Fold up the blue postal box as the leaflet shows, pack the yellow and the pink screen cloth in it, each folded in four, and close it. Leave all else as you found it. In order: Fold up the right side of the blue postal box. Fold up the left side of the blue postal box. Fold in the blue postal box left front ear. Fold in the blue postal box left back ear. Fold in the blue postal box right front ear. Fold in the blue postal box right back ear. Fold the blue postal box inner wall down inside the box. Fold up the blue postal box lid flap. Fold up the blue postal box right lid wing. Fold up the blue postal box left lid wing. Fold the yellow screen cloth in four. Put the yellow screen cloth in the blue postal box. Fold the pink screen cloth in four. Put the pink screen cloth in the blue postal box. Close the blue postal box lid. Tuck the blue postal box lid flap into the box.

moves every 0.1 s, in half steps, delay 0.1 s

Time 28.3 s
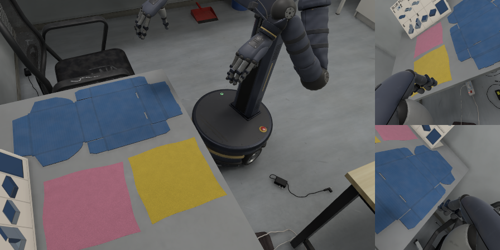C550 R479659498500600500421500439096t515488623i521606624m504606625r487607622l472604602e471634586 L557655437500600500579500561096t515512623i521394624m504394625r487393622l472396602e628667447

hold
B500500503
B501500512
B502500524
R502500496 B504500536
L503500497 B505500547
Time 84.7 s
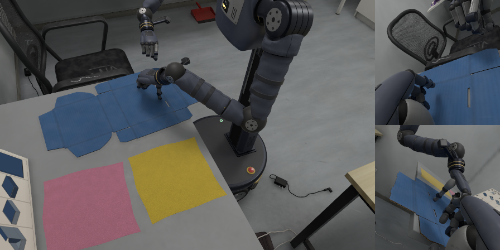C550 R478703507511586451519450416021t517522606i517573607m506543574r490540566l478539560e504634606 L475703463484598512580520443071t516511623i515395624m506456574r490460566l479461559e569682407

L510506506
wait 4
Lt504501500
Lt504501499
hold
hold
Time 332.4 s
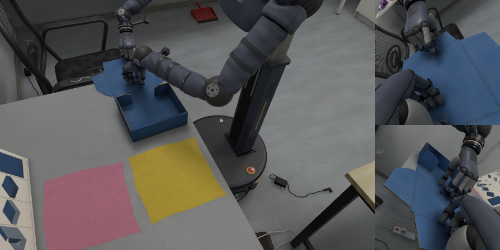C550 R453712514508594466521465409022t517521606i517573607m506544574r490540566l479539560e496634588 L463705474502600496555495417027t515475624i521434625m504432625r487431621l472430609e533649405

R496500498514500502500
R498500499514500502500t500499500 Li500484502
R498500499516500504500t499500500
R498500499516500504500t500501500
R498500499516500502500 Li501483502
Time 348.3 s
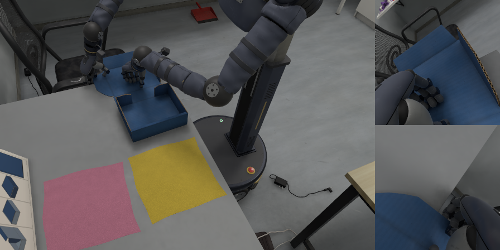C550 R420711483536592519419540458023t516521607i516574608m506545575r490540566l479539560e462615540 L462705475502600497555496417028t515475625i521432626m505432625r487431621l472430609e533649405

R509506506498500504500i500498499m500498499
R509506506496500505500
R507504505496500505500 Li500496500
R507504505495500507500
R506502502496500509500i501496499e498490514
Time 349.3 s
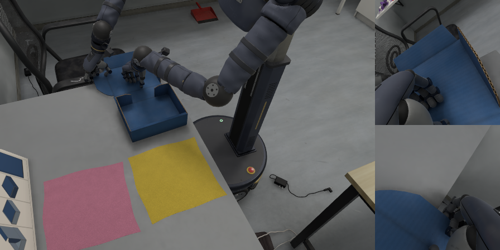C550 R421711483522597511414524455023t516521607i517574608m506543574r490540566l479539560e462612548 L462705475503600496555496417027t515475625i521432625m504433625r487431621l472430609e533649405

R504498502494500509500 Li499495502m500498501
R504496500494500510500
R504494502494500510500 Li499494502
R506492502494500509500i500493497 L504524491
R507488503494500509500
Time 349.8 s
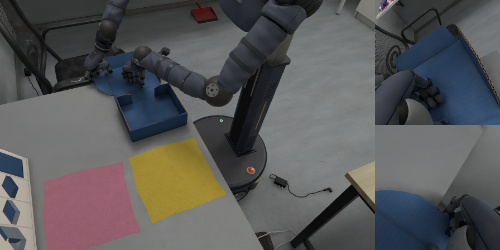C550 R421709483513599507412514454023t516521607i516574608m506543574r490540566l479539560e463613553 L462705475503600497555496417027t515475625i521433625m504432625r487431621l472430609e533649405

R509484504495500507500i501493497e501492520
R514480503i501492497 Li499493501m500498500
R515478506i501492496 L504522491
R519478508502500496500i501491496m500501501
R520480508502500494500 Lm500498501
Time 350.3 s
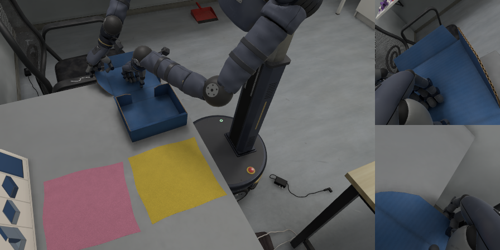C550 R424704485510599505412511454023t516521607i516575609m506542572r490540566l479539560e463609558 L463705475503600497555496417028t515475625i521432625m504431625r487431621l472430609e533649405

R522484509502500494500i501490495
R524488510i502490495m500501502
R525494512502498496500i502490495 Lm500499501
R525496512m500501503
R527500513501500498500
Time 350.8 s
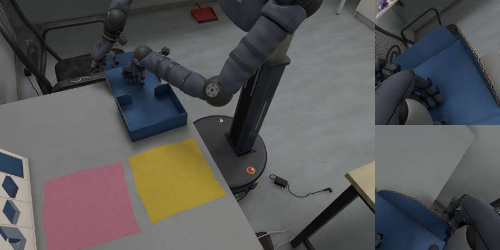C550 R430700487513599507412515454021t516521607i517570606m506544574r490540566l479539560e463607563 L463705475503600496555495417028t515475625i521432625m504431625r487431621l472430609e533649405

R527504513m500500501 Li500493502
R525508512i500497499m500500499
R525510512i500498500e504498512
R523514512i500499500e504502510
R521518511i499499501
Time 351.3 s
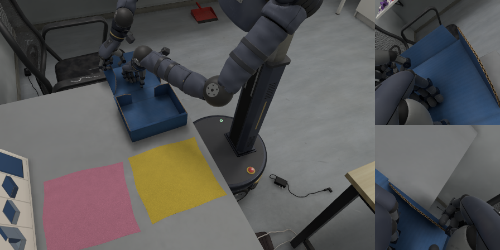C550 R437701491513599507412515454020t516521607i517568605m506544575r490540566l479539560e465608567 L463705475503600496555496417028t515475625i521432626m504431626r487431621l472430609e533649405

R518520509i499500501 Lm500500501
R514520508i499500501 Lm501500500
R509518506i499501501 Lm501500500
R505514504 Li499493501m500501500
R501510503i499501501 Lm499500500
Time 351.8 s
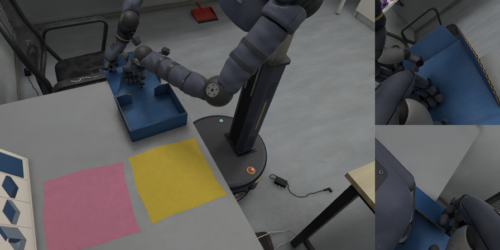C550 R441705492514599507412515454021t516521607i517570607m506544575r490540566l479539560e466610568 L463705475503600496555496417028t515475625i521432626m505431626r487431621l472430609e533649405

R499506502
Ri499501501
Ri499501501
Ri499501501 Li500493501
R497504501i499502501
R499506502
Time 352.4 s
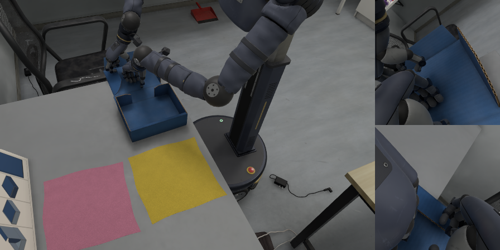C550 R442705493514599507412515454022t516521607i517572607m506544575r490540566l479539560e466611568 L463705475503600496555495417028t515475625i521431625m504431625r487431621l472430609e533649405

R499510502
R499512502 L501524492
R499512502
R499512502
R499512502i499501501
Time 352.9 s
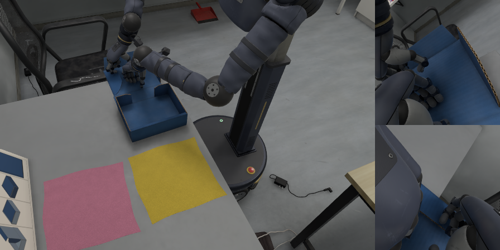C550 R442707493513599507412515454022t516521607i517572607m506544575r490540566l479539560e467612568 L463705475502600496555496417028t515475625i521432625m504432625r487431621l472430609e533649405

R499510502
hold
Li500494502
hold
Ri499501502
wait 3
R497502501i499502502 Lm501500500
R496496500
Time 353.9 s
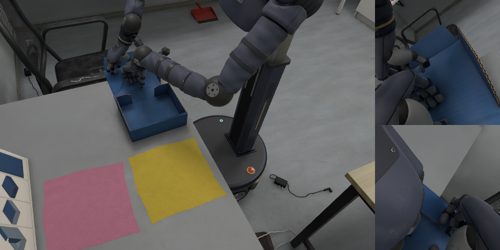C550 R442707493513599507412515454022t516521607i516573608m506544575r490540566l479539560e467612568 L463705475502600497555496417028t515475625i521432625m504432625r487431621l472430609e533649405

R491488496
R483478493
R479474489 Lm499500500
R475472488i500500499e489476491 Li500493502
R479468489
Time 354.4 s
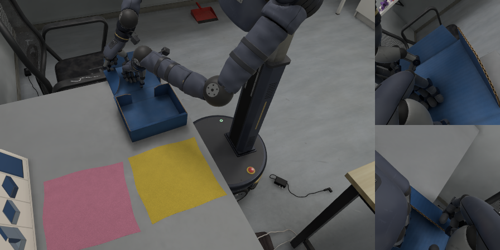C550 R438701491514599507412515454023t516521607i516574609m506544575r490540566l479539560e465608567 L463705475503600497555496417028t515475625i521432626m504432625r487431621l472430609e533649405

R483464493499500502500 Li500492501
R494470498498500504500
R505482504498498504500i500499499
R520492510497498503500
R533496515497498503500i500499500
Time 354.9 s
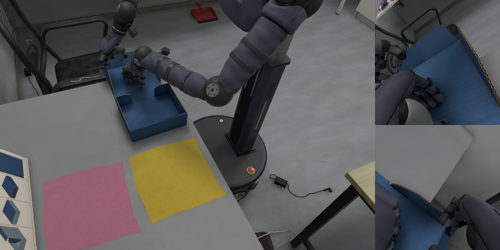C550 R439694492510599506412512453023t516521607i517573607m506544575r490540566l479539560e466605571 L462705475503600496555496417028t515475625i521432625m504432625r487431621l472430609e533649405

R542498519498498504500
R543500522498500504500
R539502520497500503500e514502523 Li499492502
R536502517497498501500
R535502514499496502500
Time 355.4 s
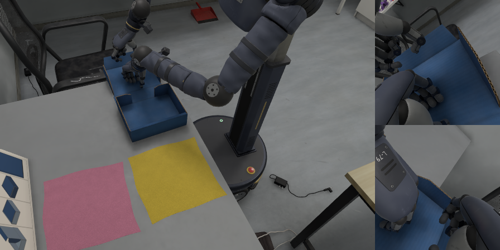C550 R452693497507600503413507452022t516521607i517572608m506544575r490540566l479539560e470605579 L463705475503600496555496417028t515475625i521432625m504432625r487431621l472430609e533649405

R535504514499496502500 Lm501500500
R535506514499498502500
R536508512499498502500
R530508510498498504500
R526506511 Lm499500500
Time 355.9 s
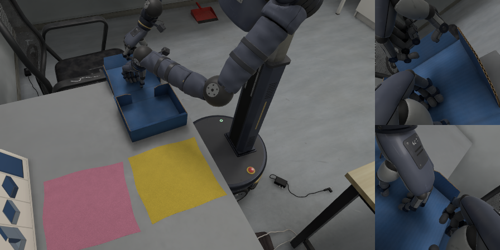C550 R461694500503600502414504450022t516521607i517572608m506544575r490540566l479539560e474608584 L463705475503600496555496417028t515475625i521432625m505432625r487431621l472430609e533649405

R519506508498498499500
R511506505
R504504502500500500500
hold
hold
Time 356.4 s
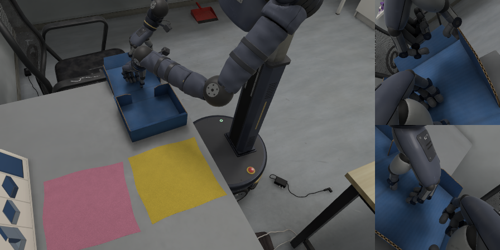C550 R464695502503600502414504449022t516521607i517572608m506544575r490540566l479539560e476609585 L463705475503600496555496417028t515475625i521432625m504432625r487431621l472430609e533649405

hold
hold
hold
R496502500
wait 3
R500502500
R506502502499498502500
R513500505
R516500509497498503500e507498509
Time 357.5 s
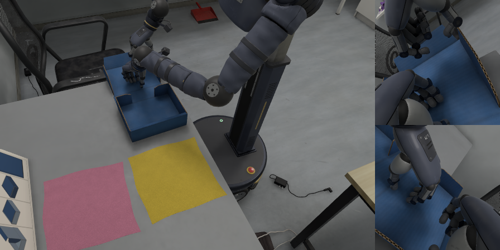C550 R466695502502600501414502449022t516521607i517572608m506544575r490540566l479539560e477609586 L463705475503600497555496417028t515475625i521432625m504432625r487431621l472430609e533649405

R520502510497498503500
R524506510498498504500
R524510510498496506500
R520516508496496505500
R511524505496498505500
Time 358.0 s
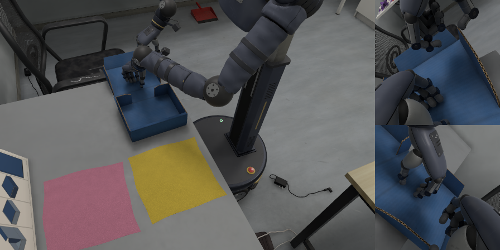C550 R472696505497600498416497446022t516521607i517572608m506544575r490540566l479539560e480611590 L463705475503600496555496417028t515475625i521432625m504432625r487431621l472430609e533649405

R500528500496500505500
R489522495496500505500
R481514492 Li500491501
R476506490498500504500
R473498487498500506500
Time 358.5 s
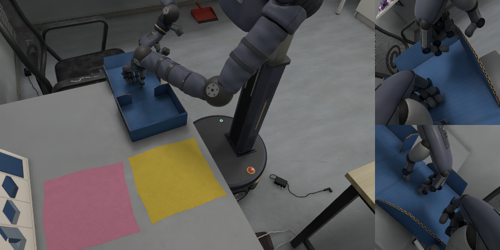C550 R471701504493600496416492446022t516521607i517572608m506544575r490540566l479539560e481614588 L463705475503600496555496417028t515475625i521432625m504432625r487431621l472430609e533649405

R471498486t500501499 Li500492502
R471502486497500503500e489496489
R471504486
R470508488
R472512489t500502499
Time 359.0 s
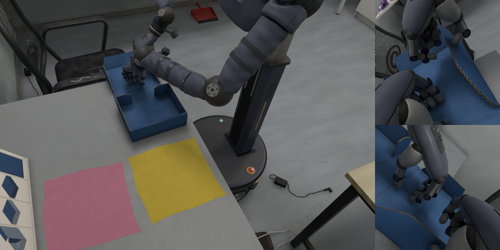C550 R464701501490599493416488446023t517521607i517572608m506544575r490540566l479539560e478614585 L463705475502600496555496417028t515475625i521431625m504432625r487431621l472430609e533649405

R474516489 Lm501500501
R478518491
R481518492 L503524493m501500500
R487516495t500501500
R491512496
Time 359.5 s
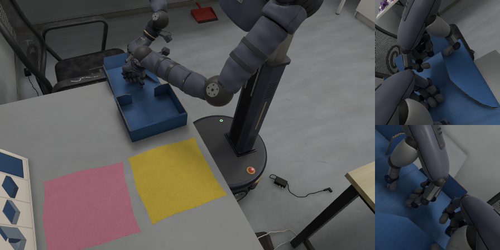C550 R459705498490599494416488446022t517522606i517572608m506544575r490540566l479539560e477616582 L463705475502600496555496417028t515475625i521431625m505432625r487431621l472430609e533649405

Rt500501501 Lm499500500
hold
R496504498t500500501
hold
hold
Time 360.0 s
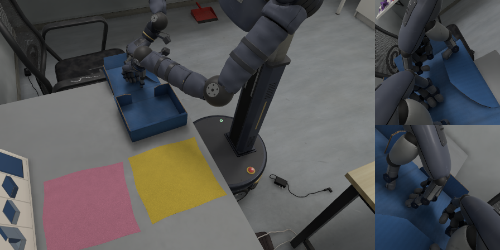C550 R458706498490599494416488446021t516522606i517572608m506544575r490540566l479539560e477617582 L463705475502600496555496417028t515475625i521431625m504432625r487431621l472430609e533649405

hold
R496506498 Li499493502
R494508498 Lm500499500
R494512498
R493514497
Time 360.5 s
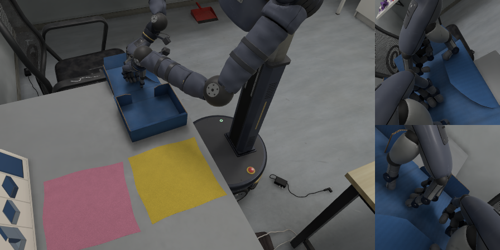C550 R458707498490599494416488446021t516522606i517572608m506544575r490540566l479539560e477617582 L463705475502600496555496417028t515475625i521432626m504431625r487431621l472430609e533649405

R493512497t501499501
R493510497 Lm500501500
R494510500 Li500492501
hold
hold
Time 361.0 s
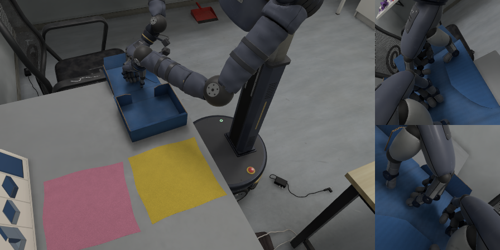C550 R457708497490599494416488446022t517521606i517572608m506544575r490540566l479539560e477618581 L463705475502600496555496417028t515475625i521431625m504432625r487431621l472430609e533649405

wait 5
R497502501
R499496502
R503488503 Li501493502
R510478506 Lm500499500
R516474509e503484514 Li500493502
R518474509e503484514
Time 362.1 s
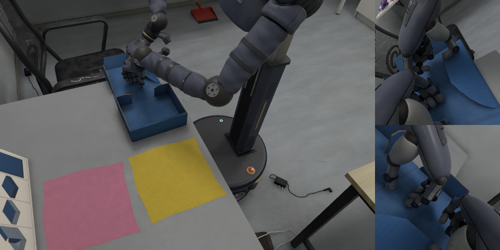C550 R459704499490599493416488446022t517521607i517572608m506544575r490540566l479539560e477615584 L462705475502600496555496417028t515475625i522432626m504432625r487431621l472430609e533649405

R513470510501502498500e502480516
R508468507504504495500
R498468504504504495500
R491474501502502494500t499500500 Li500493501
R488482497502502496500t499500499
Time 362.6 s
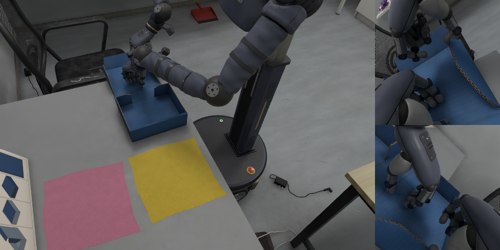C550 R462695501492600496415491448022t517521607i517572608m506544575r490540566l479539560e477610587 L463705475502600496555496417028t515475625i521432626m504431625r487431621l472430609e533649405

R488490497501502498500
R493496497
Li499493501
hold
hold
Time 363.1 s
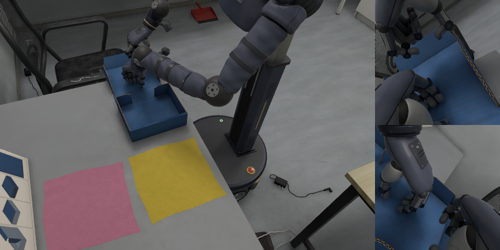C550 R461693500494600496414493449022t516521606i517572608m506544575r490540566l479539560e477609587 L463705475503600496555496417028t515475625i521431625m504431625r487431621l472430609e533649405

R496496500 L503514493t500508499i499484501m500491500r500492500l500492500
R494490498 L504504491496500498500t500511499i499479500m500486500r500489500l500489500
R494480498 L503486488500498500500i499479500m501486500
R494470498 L503468488502496501500i500486499m500496500
R498462495501502498500 L506450485503494503500i501503500m500502500
